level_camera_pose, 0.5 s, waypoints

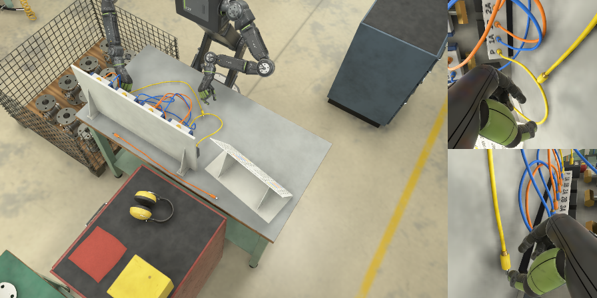R -509 1715 1279, -37 74 -56, 83 0 -55, 17, tips 15 24 124, 15 69 126, 7 44 74, -10 40 66, -21 39 59. L -17 1685 1214, 46 67 -58, 78 0 62, 17, tips 15 -24 124, 15 -70 125, 6 -44 74, -10 -40 66, -21 -39 59. Base. Camera 2550, 3 88 48, 100 -3 0
R373929570463574444583500445017t500500500i500500500m500500500r500500500l500500500 L496921554546567442578500562017t500500500i500500500m500500500r500500500l500500500 B500500500

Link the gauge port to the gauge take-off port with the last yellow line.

R372934570462574445583500444018t501500500i500500499l501500501 L496921553546567442578500562017
